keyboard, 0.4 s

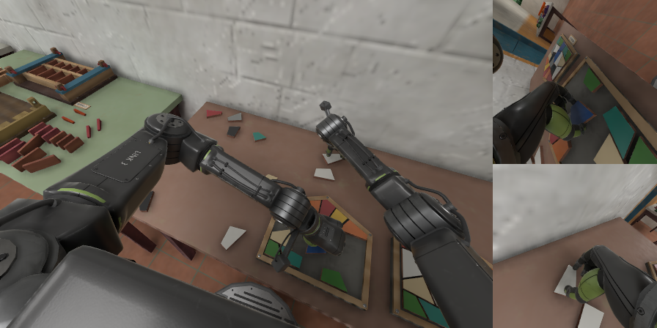R 333 566 491, -2 97 24, 100 0 9, 23, tips 15 20 125, 15 73 126, 7 43 74, -10 40 66, -22 39 60. L 193 560 164, 10 97 22, -91 0 41, 28, tips 15 -17 124, 15 -75 125, 6 -45 63, -10 -43 56, -22 -41 51. Base. Camera 605, 0 79 61, 100 0 0

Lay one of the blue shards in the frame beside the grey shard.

R> f1 w1 z18 thumb 0 -17 0 index 0 17 0 L> d1 f7 s1 x15
